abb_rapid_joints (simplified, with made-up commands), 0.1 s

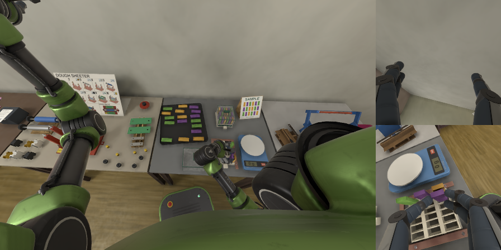R joints -25 -27 133 -63 -97 -153, 278 -309 85, -23 -63 -74, -87 48 -14, 21, tips 0 -20 145, 12 20 146, -12 17 146. L joints 11 63 114 -4 -110 -7, 714 346 728, 94 17 28, 26 16 -95, 126, tips 0 75 145, 12 -74 147, -12 -74 147. Torso joints 589. Base. Head -14 57. Camera 101 -16 781, 53 -13 -84, -24 -97 0
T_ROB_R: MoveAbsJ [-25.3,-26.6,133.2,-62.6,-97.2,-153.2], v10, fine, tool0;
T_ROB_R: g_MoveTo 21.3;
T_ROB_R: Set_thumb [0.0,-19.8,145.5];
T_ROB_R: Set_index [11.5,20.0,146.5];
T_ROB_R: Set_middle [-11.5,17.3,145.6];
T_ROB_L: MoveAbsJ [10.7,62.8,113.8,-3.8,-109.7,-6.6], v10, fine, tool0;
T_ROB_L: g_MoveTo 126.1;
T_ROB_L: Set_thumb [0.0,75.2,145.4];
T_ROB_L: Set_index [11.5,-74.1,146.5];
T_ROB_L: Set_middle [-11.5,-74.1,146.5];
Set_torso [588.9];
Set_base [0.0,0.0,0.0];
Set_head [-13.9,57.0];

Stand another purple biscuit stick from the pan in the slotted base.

T_ROB_R: MoveAbsJ [-26.4,-27.6,132.4,-63.5,-96.7,-150.3], v50, fine, tool0;
T_ROB_R: g_MoveTo 6.1;
T_ROB_R: Set_thumb [0.0,-17.4,144.9];
T_ROB_R: Set_index [11.5,14.7,144.8];
T_ROB_R: Set_middle [-11.5,17.6,145.7];
Set_base [-0.3,-0.1,0.0];
Set_head [-13.7,56.9];
